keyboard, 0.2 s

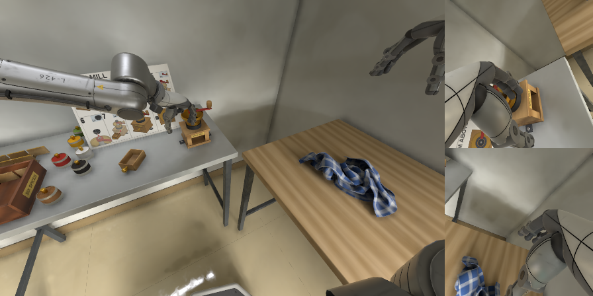R 416 137 388, 0 100 -1, -18 0 98, 104, tips 9 -10 133, 25 112 135, 7 113 135, -11 113 131. L -149 336 485, -11 99 12, -70 1 -71, 71, tips 11 -7 134, 26 -95 136, 6 -95 136, -11 -44 71. Base. Camera 491, 0 68 74, 100 0 0

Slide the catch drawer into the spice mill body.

L> a27 f11 s18 i2 e8 j1
